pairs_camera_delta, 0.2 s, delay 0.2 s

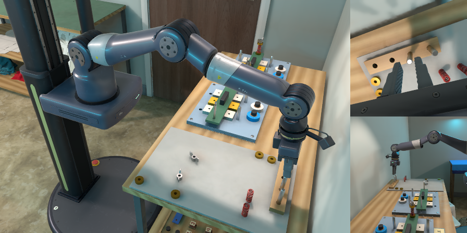R 314 147 847, 12 82 56, -45 55 -70, 24. Base. Camera 1531, 1 -79 -62

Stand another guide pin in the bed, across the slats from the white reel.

position x=+1 y=+5 z=+5 | base forward=+0 left=+0 turn_left=+0.0
